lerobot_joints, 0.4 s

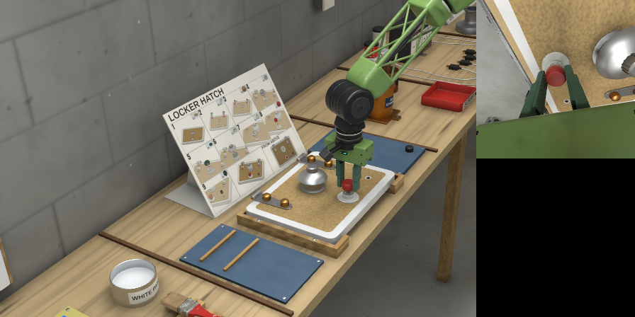R joints -10 50 80 0 50 152, 986 165 73, 0 0 -100, 61 -79 0, 32. Torso joints 644. Base. Camera 1587 1500 979, -20 -85 -48, -96 27 -7
{"j1.pos": -10.0, "j2.pos": 49.9, "j3.pos": 79.8, "j4.pos": 0.2, "j5.pos": 50.4, "j6.pos": 152.0, "grip.pos": 31, "t1.pos": 644.3, "forward.pos": 0.0, "left.pos": 0.0, "turn_left.pos": 0.0}

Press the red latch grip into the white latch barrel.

{"j1.pos": -10.0, "j2.pos": 50.3, "j3.pos": 80.1, "j4.pos": 0.2, "j5.pos": 49.8, "j6.pos": 152.0, "grip.pos": 0, "t1.pos": 644.3, "forward.pos": 0.1, "left.pos": 0.1, "turn_left.pos": 0.0}
